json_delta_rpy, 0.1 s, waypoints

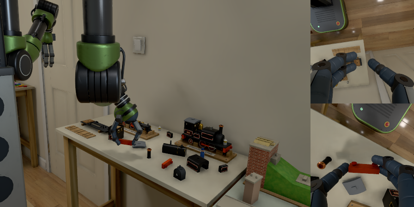R 354 -22 63, 0 0 -100, -54 84 0, 45, tips 0 -32 145, 12 25 146, -12 36 147. L 294 440 322, 0 0 -100, 24 97 0, 20, tips 0 19 146, 12 -18 147, -12 -18 147. Base. Camera -269 -682 452, 74 62 -25, 65 -76 4

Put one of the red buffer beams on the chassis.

{"right": {"position": {"x": 0.0, "y": 0.5, "z": 6.5}, "rotation": {"roll": 0.0, "pitch": -0.3, "yaw": 0.3}, "grip": 0.26, "thumb": {"thumb_x": 0.0, "thumb_y": 2.0, "thumb_z": 0.0}, "index": {"index_x": 0.0, "index_y": 3.4, "index_z": 0.7}, "middle": {"middle_x": 0.0, "middle_y": -7.8, "middle_z": -1.0}}, "left": {"position": {"x": 0.3, "y": 0.7, "z": 6.2}, "thumb": {"thumb_x": 0.0, "thumb_y": 0.3, "thumb_z": 0.1}, "index": {"index_x": 0.0, "index_y": -0.1, "index_z": 0.3}, "middle": {"middle_x": 0.0, "middle_y": -0.4, "middle_z": 0.4}}, "base": {"forward": 0.1, "left": 0.2, "turn_left": 0.0}}
